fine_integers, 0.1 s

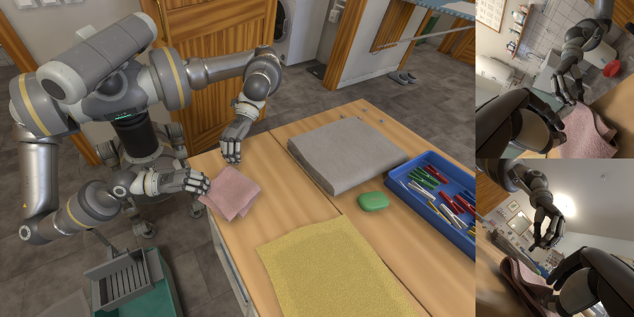R 609 144 42, 31 70 -64, 26 58 77, 13, tips 13 26 104, 18 52 105, 3 52 105, -11 52 102, -24 53 92. L 594 237 92, 38 -14 -91, -33 90 -28, 1, tips 12 -32 104, 17 -46 106, 4 -46 105, -11 -47 102, -23 -49 92. Camera 982 64 563, -60 30 -74, 44 90 0
60882,14422,4195,5682,26335,12415,1319,1301,2629,10439,1801,5174,10540,328,5242,10502,-1097,5179,10210,-2360,5334,9192,59381,23704,9180,-5447,27140,-3111,127,1249,-3247,10421,1738,-4641,10569,367,-4627,10533,-1086,-4694,10248,-2344,-4877,9168

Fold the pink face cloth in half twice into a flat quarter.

61110,14529,4107,5937,25943,12623,1096,1303,2761,10433,1755,5030,10493,328,5148,10502,-1097,4938,10208,-2353,5097,9191,59373,23708,9190,-5445,27137,-3120,163,1233,-3246,10417,1740,-4638,10569,364,-4644,10571,-1088,-4690,10250,-2339,-4873,9169
